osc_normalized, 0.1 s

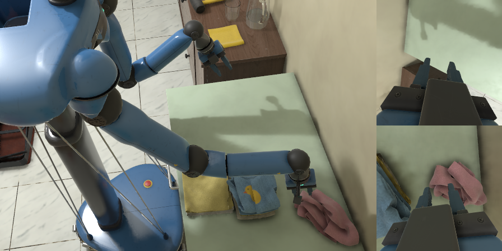R 676 -302 892, 25 0 -97, 95 -18 25, 39. L 493 223 999, 50 -15 -85, -87 -9 -49, 40. Base. Camera 255 -877 2172, 4 58 -81, 99 -13 -5

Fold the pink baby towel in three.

[0.012, 0.001, -0.041, -0.005, 0.006, 0.029, 0.18, 0.000, 0.000, 0.000, 0.000, 0.000, 0.000, 0.15, 0.000, 0.000, 0.000]
